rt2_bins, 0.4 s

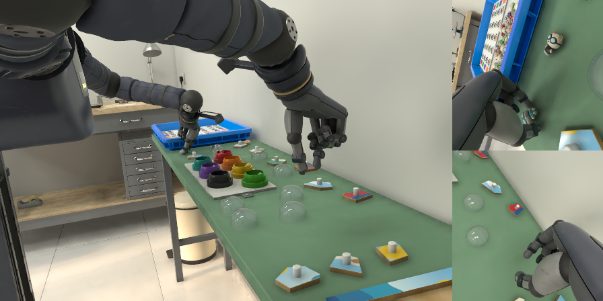R 471 -310 137, 0 0 -100, 91 42 0, 12, tips 15 28 124, 15 66 125, 7 44 74, -10 41 66, -21 39 60. L 411 472 15, -36 18 -91, -45 -89 0, 12, tips 15 -27 124, 15 -66 125, 6 -43 75, -10 -40 66, -21 -39 59. Base. Camera 179 -829 301, 27 94 -22, 95 -30 -8

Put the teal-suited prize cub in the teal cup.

0 128 128 128 128 128 128 221 128 128 128 128 128 128 128 128 128 128 128 128 128 128 128 128 128 128 128 128 128 249 128 125 128 128 132 128 128 128 127 128 128 128 128 128 128 128 128 128
